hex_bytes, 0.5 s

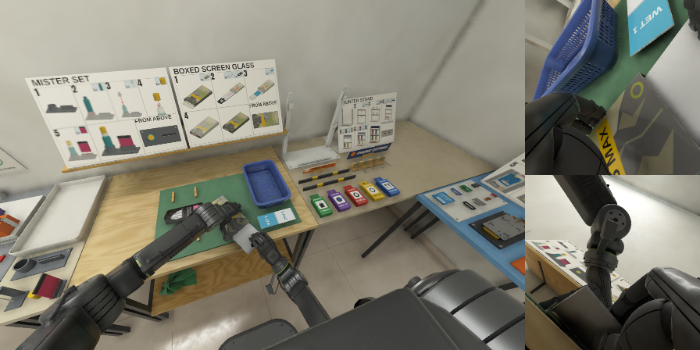R -38 635 292, -63 28 73, -30 -95 11, 1, tips 13 31 104, 16 45 103, 3 44 105, -10 42 102, -23 43 92. L -130 639 382, -22 96 17, -63 -1 -78, 81, tips 13 14 102, 17 -93 103, 2 -92 104, -11 -93 101, -23 -85 87. Base. Camera 663, 0 71 71, 100 0 0

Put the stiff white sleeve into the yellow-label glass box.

8008008007FC80280BFFF7F48037F780980E80D800800800800800800800800800800800800800800800091800800800800800800800800800800800800800800800800800800
